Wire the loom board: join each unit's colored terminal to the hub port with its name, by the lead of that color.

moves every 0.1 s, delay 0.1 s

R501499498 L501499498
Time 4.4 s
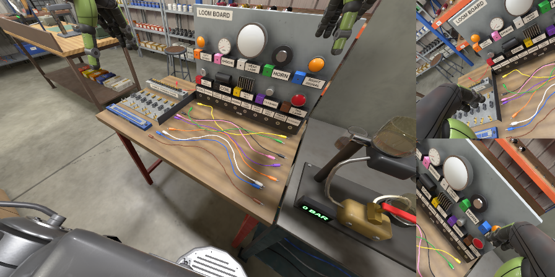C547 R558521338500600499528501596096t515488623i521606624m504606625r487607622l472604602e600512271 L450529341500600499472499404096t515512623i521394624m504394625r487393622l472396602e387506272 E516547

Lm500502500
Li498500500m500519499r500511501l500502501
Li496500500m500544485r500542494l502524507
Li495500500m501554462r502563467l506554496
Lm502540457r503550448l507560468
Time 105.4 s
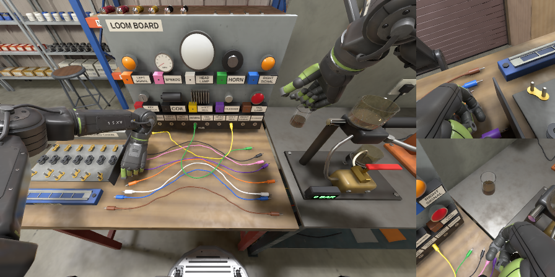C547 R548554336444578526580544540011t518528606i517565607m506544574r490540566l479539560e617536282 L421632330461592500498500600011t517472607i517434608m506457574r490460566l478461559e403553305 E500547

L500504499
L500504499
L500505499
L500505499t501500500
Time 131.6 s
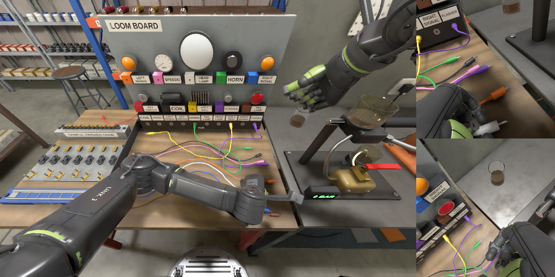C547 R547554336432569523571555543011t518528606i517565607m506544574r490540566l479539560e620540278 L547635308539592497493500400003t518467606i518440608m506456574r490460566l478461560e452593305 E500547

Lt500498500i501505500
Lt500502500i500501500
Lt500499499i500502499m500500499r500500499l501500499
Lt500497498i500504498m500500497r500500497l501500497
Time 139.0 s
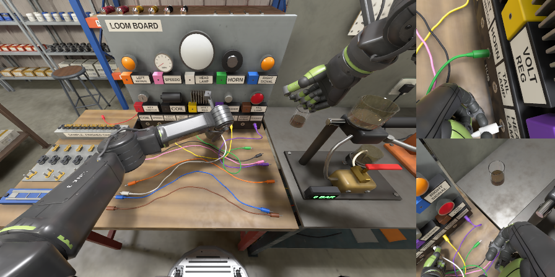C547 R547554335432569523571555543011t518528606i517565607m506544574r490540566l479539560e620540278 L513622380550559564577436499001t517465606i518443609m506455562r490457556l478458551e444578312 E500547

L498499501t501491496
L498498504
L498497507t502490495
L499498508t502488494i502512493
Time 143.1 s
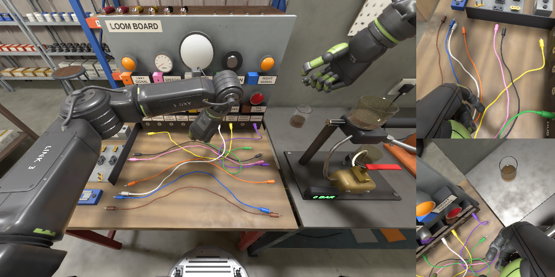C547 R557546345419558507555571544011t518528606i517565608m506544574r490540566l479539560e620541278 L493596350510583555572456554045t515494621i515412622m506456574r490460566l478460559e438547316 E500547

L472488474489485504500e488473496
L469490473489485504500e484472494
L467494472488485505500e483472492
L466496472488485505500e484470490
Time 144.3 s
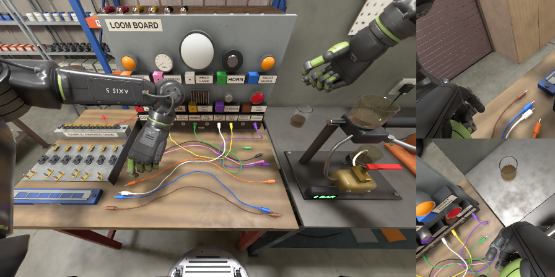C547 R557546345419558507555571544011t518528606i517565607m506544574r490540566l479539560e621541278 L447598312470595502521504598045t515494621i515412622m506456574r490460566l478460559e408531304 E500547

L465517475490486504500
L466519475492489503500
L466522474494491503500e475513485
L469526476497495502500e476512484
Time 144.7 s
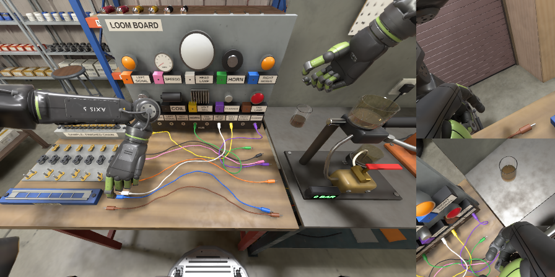C547 R557546345419558507555571544011t518528606i517565607m506544574r490540566l479539560e621541277 L432606301466593485503517598045t515494621i515412622m506456574r490460566l478460559e395538298 E500547

L473530478e480514486
L480530483
L486527489
L493522494
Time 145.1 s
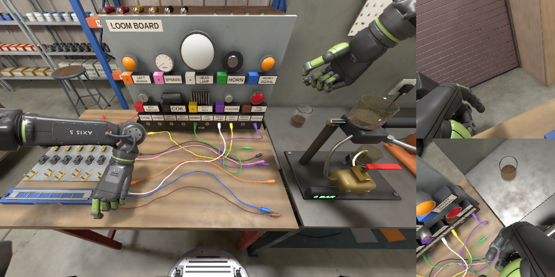C547 R557546345419558507555571544011t518528606i517565608m506544574r490540566l479539560e621541278 L423619294466592484502518598045t515494621i515412622m506456574r490460566l478460559e389544293 E500547

L497517497
L499509498
L500502499
hold
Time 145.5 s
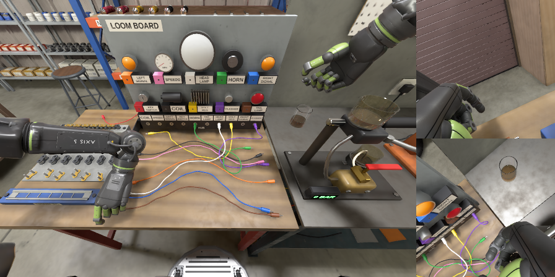C547 R557546345419558507555571544011t518528606i517565607m506544574r490540566l479539560e621541278 L422624293466592484502518598045t515494621i515412622m506456574r490460566l478460559e389547294 E500547

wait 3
R500499499
hold
L501499499
R500499499
L500500499
hold
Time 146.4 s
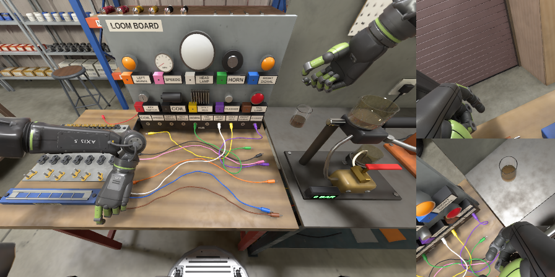C547 R557546345419558507555571544011t518528606i517565607m506544574r490540566l479539560e621541278 L423624293466592484502518598045t515494621i515412622m506456574r490460566l478460559e389547294 E500547

L496500494500501500500
L492502485500502500500
L491504484500503500500
L494505490
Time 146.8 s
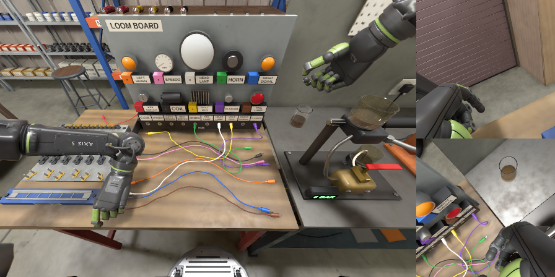C547 R557546345419558507555571544011t518528606i517565607m506544574r490540566l479539560e621541277 L421625289465592485504518598045t515494621i515412622m506456574r490460566l478460559e387547291 E500547

L498505497
L500505500
L500506500
L500506499
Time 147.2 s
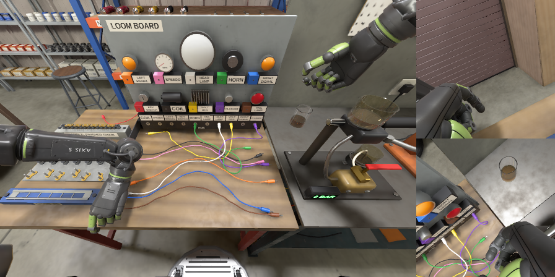C547 R557546345419558507555571544011t518528606i517565607m506544574r490540566l479539560e621541278 L420627289465592485505518598045t515494621i515412622m506456574r490460566l478460559e387549292 E500547

L500504496
L500501491
L499501487
L498501486
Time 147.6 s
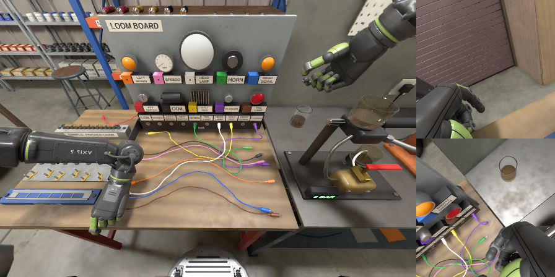C547 R557546345419558507555571544011t518528606i517565607m506544574r490540566l479539560e621541278 L420629287465593485505518598046t516495621i515412622m506456574r490460566l478460559e386549291 E500547

L498500488
hold
Lt498499500
Lt498499500
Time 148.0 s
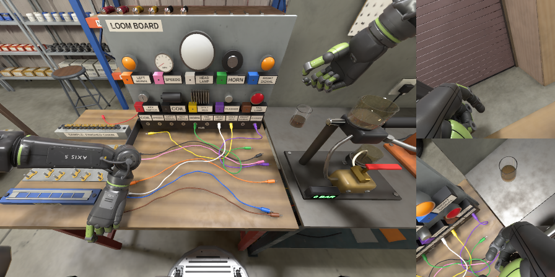C547 R557546345419558507555571544011t518528606i517565608m506544574r490540566l479539560e621541278 L420629283465593485505518598046t516495621i515412622m506456574r490460566l478460559e385549290 E500547

Lt497498500
L500499499t499493495i501511487
L500497499t500487486i501512486
L499494501t501489487i501510489
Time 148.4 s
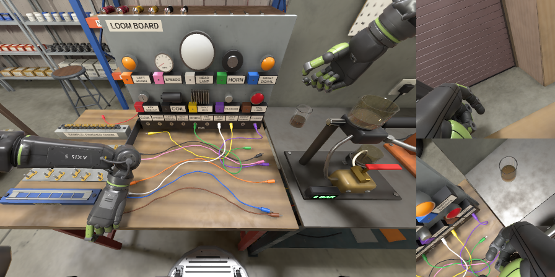C547 R557546345419558507555571544011t518528606i517565607m506544574r490540566l479539560e621541278 L420628283465592485505518598029t516484612i516424609m506456574r490460566l478460559e385549290 E500547

L499493501t501492491i501508496
L501495502501499500500t501493497i501506499
L502498503503498501500t502490499i501505500
L503501505505498501500i500505500
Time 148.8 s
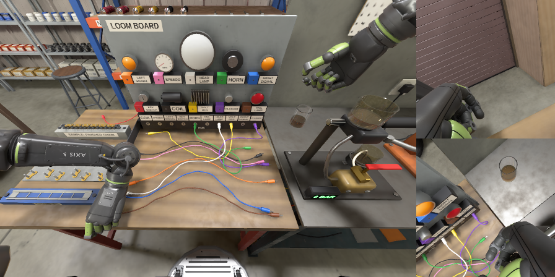C547 R557546345419558507555571544011t518528606i517565607m506544574r490540566l479539560e621541278 L420627285465593486504516599018t517476606i517430608m506456574r490460566l478460559e385548290 E500547

L503502505505498501500t500502500i500502500e503496503
L503502504505498501500t499498498i501508497m500500498r500500498l500500499
L503502504505498501500t499500500i500502500m500501500r500500499l500501500
L503502504505499501500t500497501m500500501r500500501
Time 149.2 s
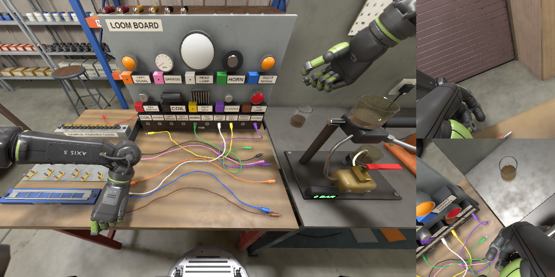C547 R557546345419558507555571544011t518528606i517565607m506544574r490540566l479539560e621541278 L421628287464593492501509600011t517473605i518437606m506456573r490460565l478461559e386547291 E500547

L503502505505498502500t501497500i501503500m500500501r500499500l501500500
L503502504505498502500t501499500i500499500r500500501l501500501
L503502504505498501500
L502502503504499500500e500504500
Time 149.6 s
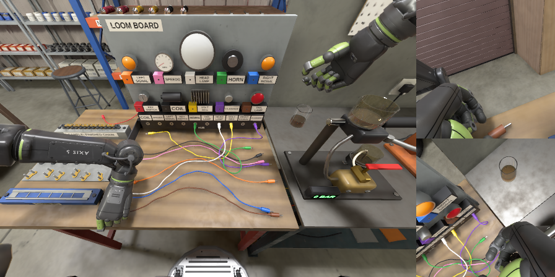C547 R557546345419558507555571544011t518528606i517565607m506544574r490540566l479539560e621541278 L423629290461592498498502600010t518471606i518436607m506457574r490460566l479461560e387547292 E500547

Le499505499
hold
hold
hold
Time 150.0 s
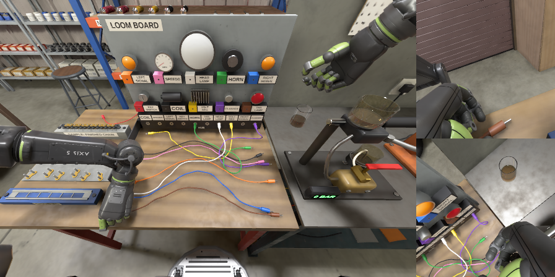C547 R557546345419558507555571544011t518528606i517565608m506544574r490540566l479539560e621541278 L423629290462592499498500600011t518471606i518435607m506457574r490460567l479461560e386548291 E500547

L499499499500499500500
L497500498500498501500
L496501497500497501500
L495501497500496500500
L495501497500496500500
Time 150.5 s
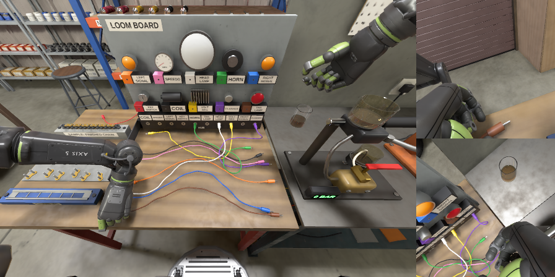C547 R557546345419558507555571544011t518528606i517565607m506544574r490540566l479539560e621541278 L422630290461592498494500600011t518471606i518435607m506457574r490460567l479461560e385548290 E500547

L495501497500496500500
L496501497
L498503498
L500504499
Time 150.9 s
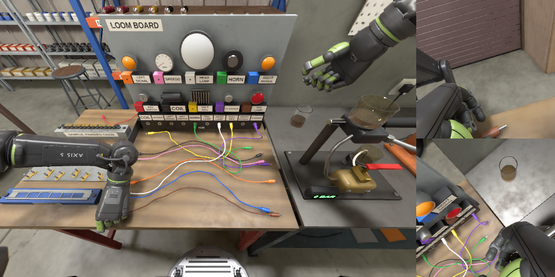C547 R557546345419558507555571544011t518528606i517565607m506544574r490540566l479539560e621541278 L420630289461592496490500599011t518471606i518435607m506457574r490460567l479461560e384549288 E500547

L500505500
L500505499e498508499
L500505499e496510497
L499504499e497508498
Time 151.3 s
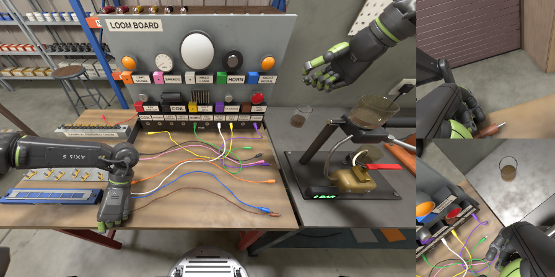C547 R557546345419558507555571544011t518528606i517565607m506544574r490540566l479539560e621542278 L420633289461592496490500599011t518471606i518435607m506457574r490460567l479461560e383552288 E500547

L499505499
L500504499
L500505499
L500499499
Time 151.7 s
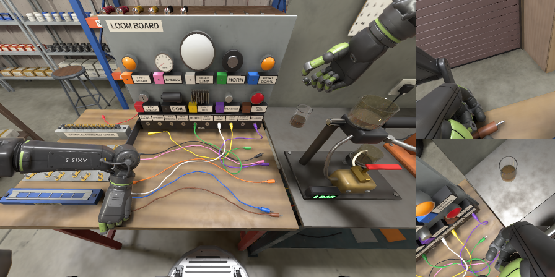C547 R557546345419558507555571544011t518528606i517565607m506544574r490540566l479539560e621541278 L420635289461592496490500600011t518471606i518435607m506457574r490460567l479461560e383554288 E500547

Li499500501
hold
hold
hold
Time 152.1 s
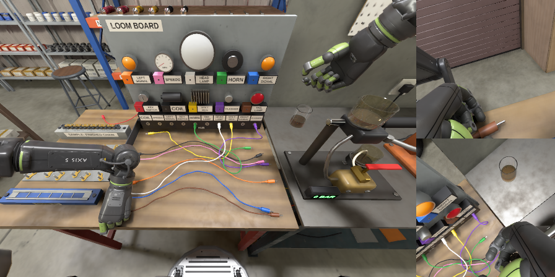C547 R557546345419558507555571544011t518528606i517565608m506544574r490540566l479539560e621541278 L420634289461592496490500600011t518471606i517435607m506457574r490460567l479461560e383553288 E500547

hold
Lt500495500i501505500
hold
Li501505500
Li500505500
L500500499i500505500
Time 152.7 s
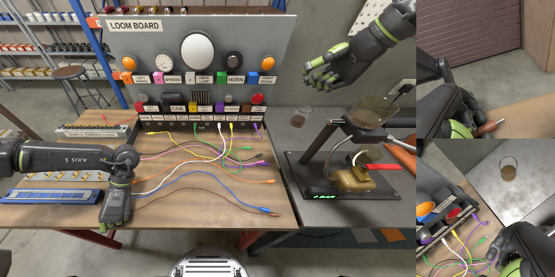C547 R557546345419558507555571544011t518528606i517565607m506544574r490540566l479539560e621541278 L420634289461592496490500599003t518467606i518441608m506457574r490460567l479461560e383553288 E500547

Li500502500
Lt500500499i500501499r500500499l500500499
Lt500497498i501503498m500500497r500500497l500500498
Lt500495497i501504497l500500497
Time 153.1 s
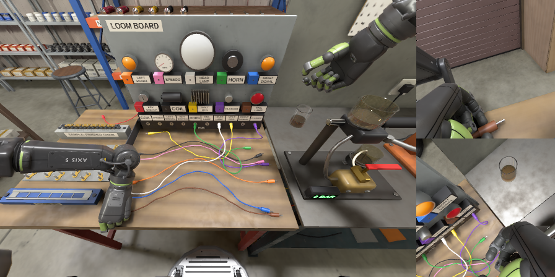C547 R557546345419558507555571544011t518528606i517565608m506544574r490540566l479539560e621541278 L420634289461592496490500599002t518467606i519442607m507457573r490460565l479461559e383553288 E500547

Lt500497498i500503498m500500497r500500497l501500497
L499500499t500498500i500503500m500500497r500500497
Lt500499500i500502500m500500497r500500497l500500498
L500501499i500503500m500500497r500500497l500499498
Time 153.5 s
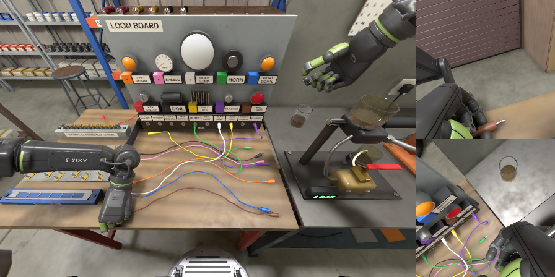C547 R557546345419558507555571544011t518528606i517565607m506544574r490540566l479539560e621541278 L420635289461592496490500600001t518466606i518443607m507456569r490460562l479461556e383553288 E500547

L499501499t500498499m500500497r500499498
Lt500497499i501504499m500500497r500499498l500499498
L499501499501499500500m500500497r500499498
Lt500496498i501505498m500499498r499499498l500499498
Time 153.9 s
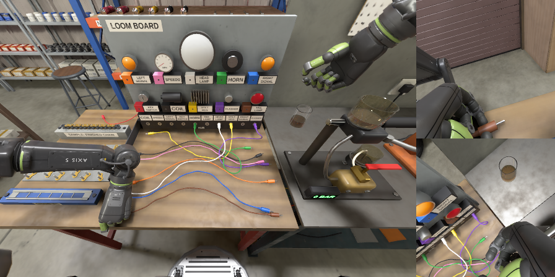C547 R557546345419558507555571544011t518528606i517565607m506544574r490540566l479539560e621541278 L420635289461592496490500599001t518466606i519443607m507456565r491459559l479460553e383553288 E500547

Lt500495498m500499498r499499498
hold
L500496500t501491496i501509496r500499499
L501489501t502486493i503513493
L504479504t502488494i503511494r500499499l500499499
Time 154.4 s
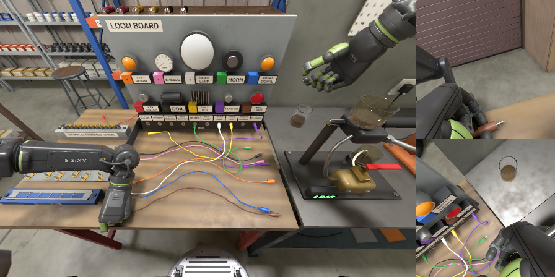C547 R557546345419558507555571544011t518528606i517565607m506544574r490540566l479539560e621541278 L420633289461592496489500599001t518465606i519444607m507455563r490458557l478459552e383553288 E500547

L510472508t501491496i502508496
L516470512503503499500t501493497i500507497m500499499r500499499
L519474514507509496500
L521477516510512494500
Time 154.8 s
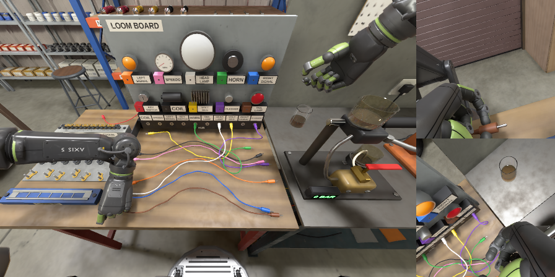C547 R557546345419558507555571544011t518528606i517565607m506544574r490540566l479539560e621541278 L425622294462593501493496600001t517465606i520444608m507455563r490457556l478458551e385547290 E500547

L524480517512513493500
L528482519512513493500
L530484520512513493500e516486513
L532486521512513493500e518486514
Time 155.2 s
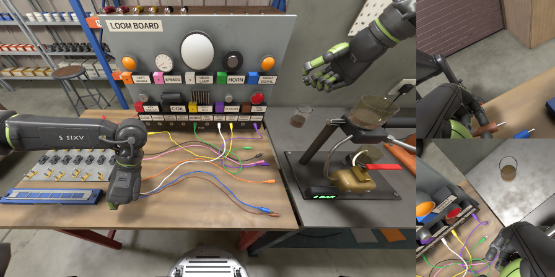C547 R557546345419558507555571544011t518528606i517565607m506544574r490540566l479539560e621541278 L439614304476594525513477597001t518465606i519444608m507454562r490457556l478458551e390541294 E500547

L534488522512513493500
L535490523512514493500
L536493523512513492500
L537494523513513492500
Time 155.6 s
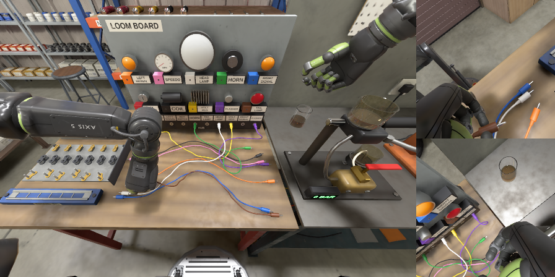C547 R557546345419558507555571544011t518528606i517565608m506544574r490540566l479539560e621541278 L453610314490590543527461588001t518465606i519444608m507454562r490457556l478458551e399538301 E500547

L536497523512513493500
L535499523512513493500t502493497
L535501524513513493500t502492496i501508495
L533502524513513492500t502491495i501509494e517502509
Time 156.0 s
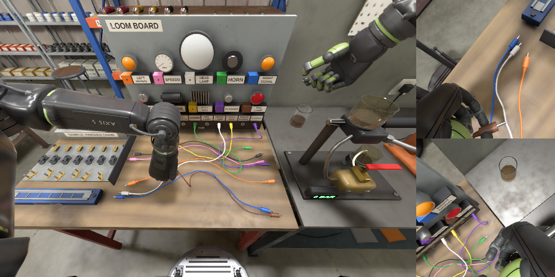C547 R557546345419558507555571544011t518528606i517565607m506544574r490540566l479539560e621541278 L469609325509581558537443573001t518465606i519444608m507454562r490457556l478458551e408538306 E500547

L531504524512514492500t502489495i502510494e513504507
L529506525512514493500t502488494i502511493e512507507
L527508525512513493500t502486493i502513492
L525509526512513492500t503484491i499515490
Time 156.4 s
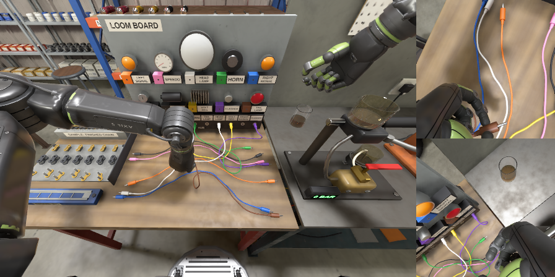C547 R557546345419558507555571544011t518528606i517565607m506544574r490540566l479539560e621541278 L484611337530567568543427553001t518465607i524444608m507454562r490457556l478458551e413541309 E500547

L521511526512513493500
L518512527513513493500i503514491
L516512527513513492500t500484491i503515490
L513512527512513492500
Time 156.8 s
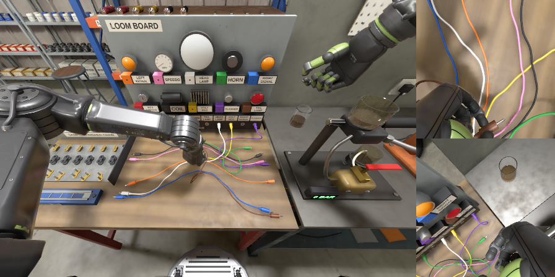C547 R557546345419558507555571544011t518528606i517565607m506544574r490540566l479539560e621541277 L495615349550551570543415530001t519465606i519444608m507454562r490457556l478458551e414548310 E500547

L509512528512513493500e496516499
Re500500500 L506511529512513493500e495515498
L504510529512512493500e493515497
L501509529509509495500
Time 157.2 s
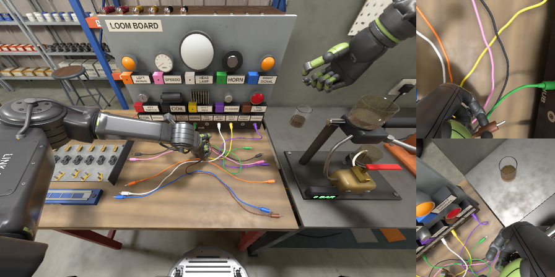C547 R557546345419558508555571544011t518528606i517565607m506544574r490540566l479539560e621541277 L501620361568532566537407507000t518465606i519444608m507454562r490457556l478458551e413555310 E500547

L500507529
L500504527
L499502521t501486492i502514491
L498501513t501491495i501510494
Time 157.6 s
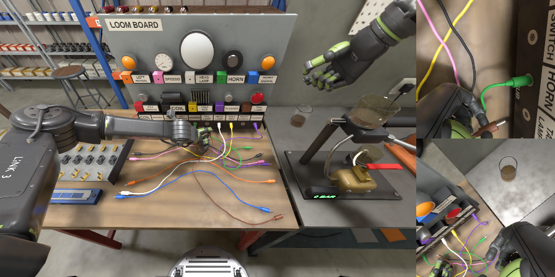C547 R557546345419558507555571544011t518528606i517565607m506544574r490540566l479539560e621541277 L502622373573526563535406499000t518465606i519444608m507454562r490457556l478458551e416556311 E500547

L498499505t501493497i501508496
L499499500
hold
hold
